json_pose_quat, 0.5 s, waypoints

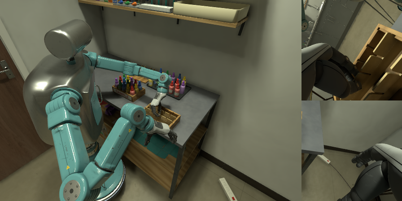R 439 -348 187, 0 0 -100, 100 0 0, 96, tips 15 -12 123, 21 106 124, 4 106 125. L 504 -54 66, 16 -26 -95, 78 63 -4, 4, tips 15 -36 124, 23 -55 125, 6 -55 125. Base. Camera 319 -758 752, 15 77 -62, 98 -18 1
{"right": {"position": [0.439, -0.348, 0.187], "rotation": [0.000, 0.707, 0.707, 0.001], "gripper": 0.096, "thumb": [0.015, -0.012, 0.123], "index": [0.021, 0.106, 0.124], "middle": [0.004, 0.106, 0.125]}, "left": {"position": [0.504, -0.054, 0.066], "rotation": [0.129, 0.423, 0.893, -0.083], "gripper": 0.004, "thumb": [0.015, -0.036, 0.124], "index": [0.023, -0.055, 0.125], "middle": [0.006, -0.055, 0.125]}, "base": [0.000, 0.000, 0.000]}

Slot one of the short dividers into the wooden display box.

{"left": {"position": [0.509, -0.010, 0.134], "rotation": [0.128, 0.385, 0.911, -0.072], "gripper": 0.015, "thumb": [0.015, -0.032, 0.124], "index": [0.023, -0.061, 0.125], "middle": [0.006, -0.062, 0.125]}}
